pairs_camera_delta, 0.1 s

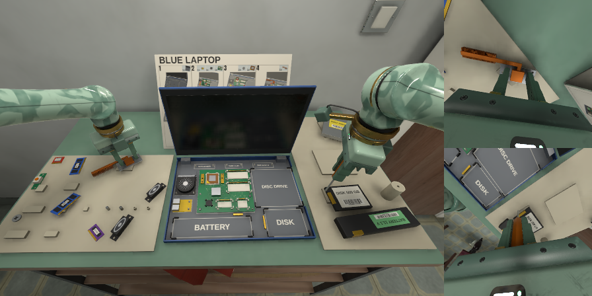R 272 55 452, 0 68 74, 34 -69 64, 17. L -301 34 623, 0 68 73, 80 -44 41, 35. Base. Head -1 47. Camera 508, 0 -68 -74

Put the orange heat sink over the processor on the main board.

R: position x=+0 y=+0 z=+0 grip=-2 | L: position x=+0 y=+1 z=+0 grip=-35 | base forward=+0 left=+0 turn_left=+0.0 | head pan=-0.1 tilt=+0.1
